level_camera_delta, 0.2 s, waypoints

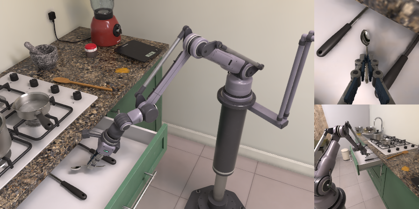R -250 886 815, -55 83 -4, -9 0 100, 5. Camera 929, 0 60 80, 100 0 0

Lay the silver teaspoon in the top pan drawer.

R495508502500500500495
